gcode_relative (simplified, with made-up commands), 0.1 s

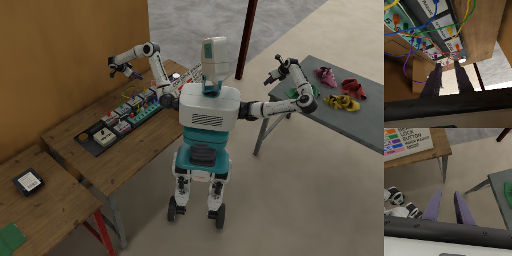R 369 -354 337, 41 29 -87, 57 -82 -1, 31. L 416 512 224, 51 -47 -72, 72 69 5, 31. Base. Camera -1241 -21 1496, 69 6 -72, 13 -99 5

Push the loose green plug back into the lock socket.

T2 G91 G1 X-0.4 Y0.3 Z-0.5
